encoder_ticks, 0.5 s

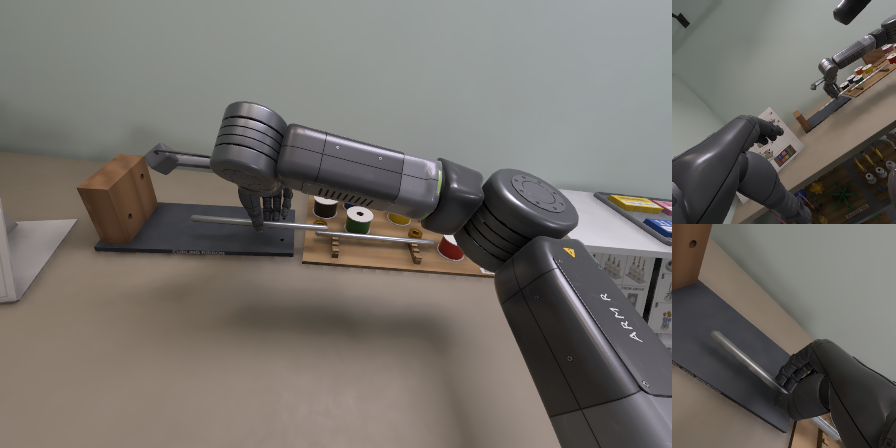R joints 118 26 -87 91 57 -92 77, 655 -109 862, 7 -7 -100, 96 -27 9, 7, tips 16 36 124, 21 59 125, 4 57 125, -12 55 122, -28 55 109. L joints 148 109 -36 128 136 -97 21, 200 331 1066, 45 -21 -87, -79 37 -50, 96, tips 15 12 123, 21 -106 124, 4 -106 125, -13 -107 122, -28 -104 102. Torso joints 97. Base. Head -24 20. Camera 240 -37 1172, 71 -39 -59, -39 -91 13
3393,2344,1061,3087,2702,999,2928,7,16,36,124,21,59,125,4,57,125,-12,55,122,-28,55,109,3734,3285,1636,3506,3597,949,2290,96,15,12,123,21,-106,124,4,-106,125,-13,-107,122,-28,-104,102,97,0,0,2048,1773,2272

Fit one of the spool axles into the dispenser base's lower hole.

3389,2172,1063,2850,2742,1033,2855,0,14,47,120,20,52,123,4,55,124,-12,54,122,-28,55,109,3733,3281,1640,3505,3598,947,2294,96,15,12,123,21,-106,124,4,-106,125,-13,-107,122,-28,-104,102,97,0,0,2048,1774,2272
